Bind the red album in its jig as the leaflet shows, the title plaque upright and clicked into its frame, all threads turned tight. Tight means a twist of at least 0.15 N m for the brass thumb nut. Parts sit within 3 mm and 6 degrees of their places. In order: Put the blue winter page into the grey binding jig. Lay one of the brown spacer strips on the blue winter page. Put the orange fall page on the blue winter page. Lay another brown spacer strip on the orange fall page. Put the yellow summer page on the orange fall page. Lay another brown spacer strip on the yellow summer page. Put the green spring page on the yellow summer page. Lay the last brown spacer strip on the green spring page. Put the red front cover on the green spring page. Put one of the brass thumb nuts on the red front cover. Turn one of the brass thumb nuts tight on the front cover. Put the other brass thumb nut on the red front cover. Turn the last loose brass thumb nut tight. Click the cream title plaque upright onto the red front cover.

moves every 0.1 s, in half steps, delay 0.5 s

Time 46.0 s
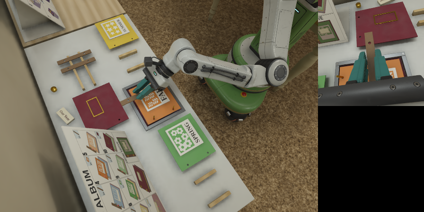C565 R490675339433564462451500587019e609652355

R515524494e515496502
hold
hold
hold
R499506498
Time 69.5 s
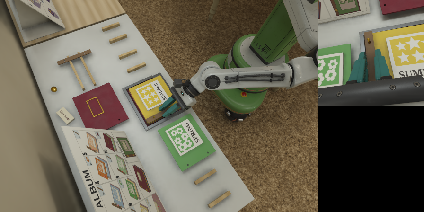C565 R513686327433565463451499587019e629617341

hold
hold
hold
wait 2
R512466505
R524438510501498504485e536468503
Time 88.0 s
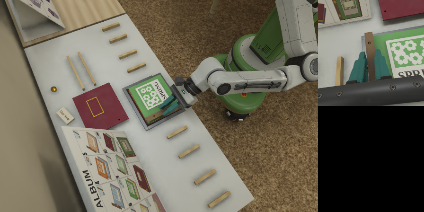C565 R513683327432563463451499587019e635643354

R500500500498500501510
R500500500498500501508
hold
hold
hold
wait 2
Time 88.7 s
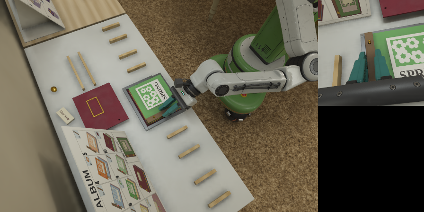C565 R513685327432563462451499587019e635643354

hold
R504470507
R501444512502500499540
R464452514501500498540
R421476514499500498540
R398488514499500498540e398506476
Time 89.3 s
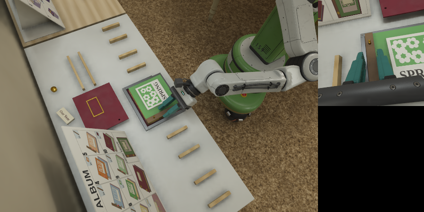C565 R513685327432563462451499587027e635643354

R397490512500500500540
R398496514502500499540
R398498514499500498540
R397502512499500498540
R397506512
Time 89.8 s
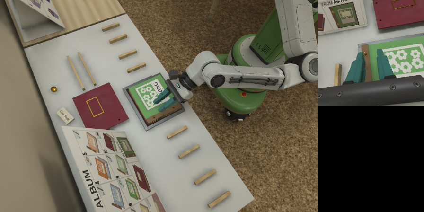C565 R505676330433564463451499587027e628639350

R399508511500500500500
R400510513
R408510511499500498500
R424508509
R455504504
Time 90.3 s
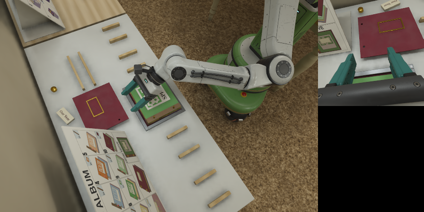C565 R477676333434565463451500587071e599638347

hold
R499498498
hold
R498504501
R490524494
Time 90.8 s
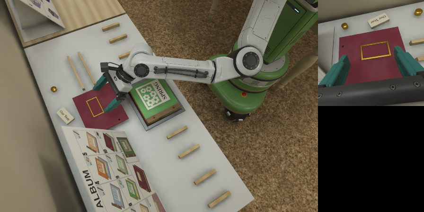C565 R452678337435566463451500587093e574634351

R483544490
R485540492
R495524495
hold
R500504500
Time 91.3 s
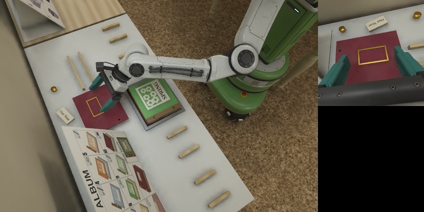C565 R450679337434566463451500587093e572634352

hold
R500500500500500500472
hold
hold
hold
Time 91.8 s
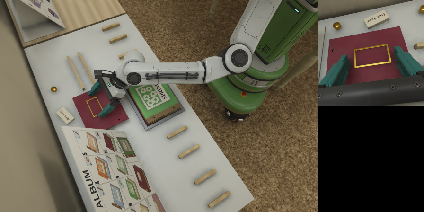C565 R448687335435566463451500587093e569636355

hold
hold
hold
hold
R502466501
R510438506
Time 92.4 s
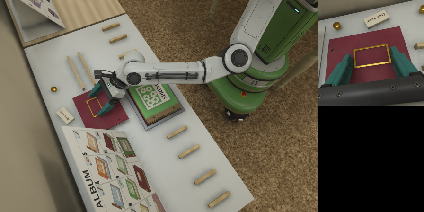C565 R447687335434566463451500587079e568636355

R536438519
R565460534
R584478541
R592490541
R595496536
R597496527
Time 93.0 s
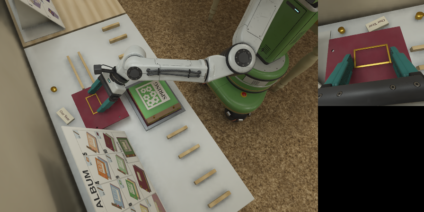C565 R449678336434566463451500587078e570634353

R600498518e593522499
R601498512
R599496506
R594500503
R567516502
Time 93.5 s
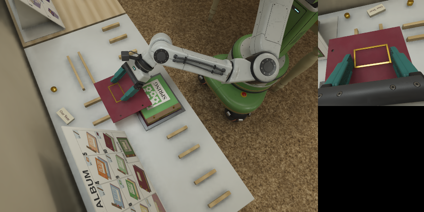C565 R472674345434566463451500587078e590638348

R536530503
R513524501
hold
hold
hold
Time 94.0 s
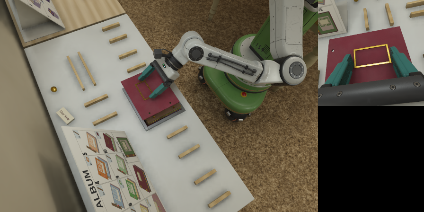C565 R498674348434566463451500587078e615641348

R500506500
R500512500
R500514500
R500514500
R501516502e505516511
R502516501e505516511
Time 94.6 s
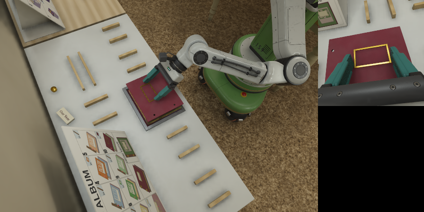C565 R501678348435566463451500587078e620643350

R502510499e504508505
R500504500e500502500
hold
hold
R500500500500500500510
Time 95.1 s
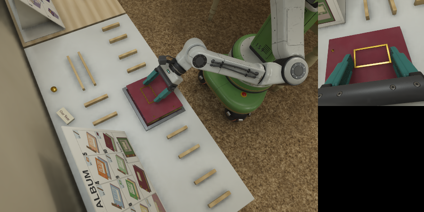C565 R501682348434566463451500587078e621645351

R500500500500500500509
hold
hold
hold
hold
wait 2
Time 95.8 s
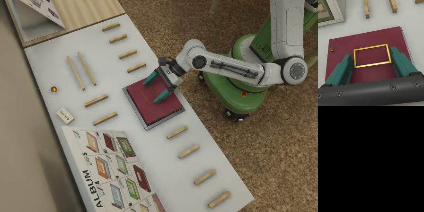C565 R501683348435566463451500587078e621646352

R500478500
R500460500
R501468502
hold
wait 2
B502500500
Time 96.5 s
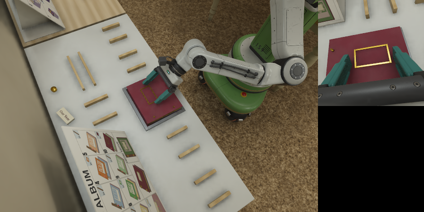C565 R501682348435566463451500587087e621645351

B508498500
B517496500
B525495500
B530495500
B532494500
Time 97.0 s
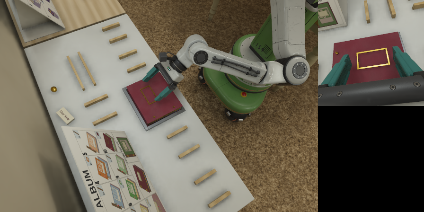C565 R501678348435566463451500587087e620643350

B532494500
B530494500
B525495500
B518497500
R502498499 B510498500
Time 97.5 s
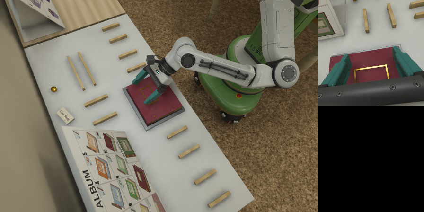C565 R489678344434566463451500587087e610643347

hold
hold
hold
hold
hold
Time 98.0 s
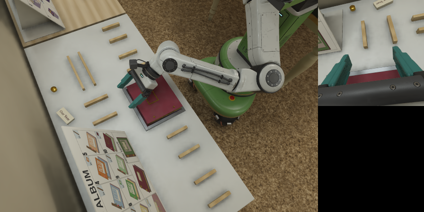C565 R476678340435566463451500587087e596643342

R478496479500492500460
R453492457500482500460
R435490443499476502460
R430490434499474502500
R427494431499474502500
R427498431497474503460
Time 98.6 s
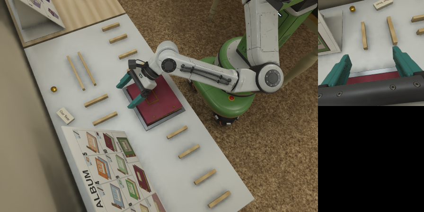C565 R476678340435566463451500587087e595643342

R428504433497472503466
R428510433498472501500
R428516435498472501500
R431518436497474503500
R436518441497476503500
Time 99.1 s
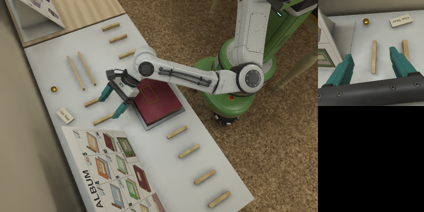C565 R460676324443565450434500575071e576642340

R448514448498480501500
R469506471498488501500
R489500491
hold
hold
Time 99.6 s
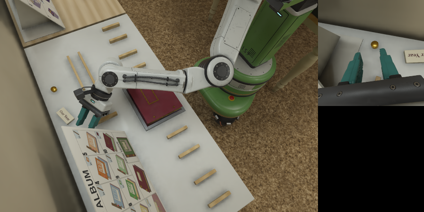C565 R440680307456564437418500557037e550637344

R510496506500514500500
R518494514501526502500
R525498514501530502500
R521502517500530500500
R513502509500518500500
